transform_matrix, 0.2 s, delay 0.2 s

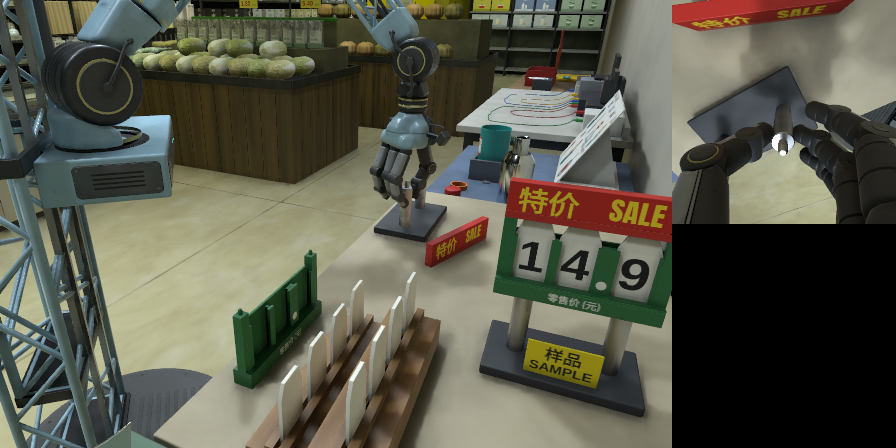R 659 -45 100, -1 1 -100, -95 -30 0, 19, tips 0 -24 175, 30 32 178, 0 19 179, -30 32 178. Camera 228 -975 466, 25 88 -40, 96 -28 0
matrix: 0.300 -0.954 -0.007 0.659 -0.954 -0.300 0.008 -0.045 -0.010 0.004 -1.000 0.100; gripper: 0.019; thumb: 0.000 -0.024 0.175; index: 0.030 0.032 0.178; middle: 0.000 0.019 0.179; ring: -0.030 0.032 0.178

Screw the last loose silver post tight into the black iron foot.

matrix: 0.098 -0.995 -0.004 0.659 -0.995 -0.098 0.010 -0.043 -0.010 0.003 -1.000 0.099; gripper: 0.005; thumb: 0.000 -0.020 0.176; middle: 0.000 0.003 0.174
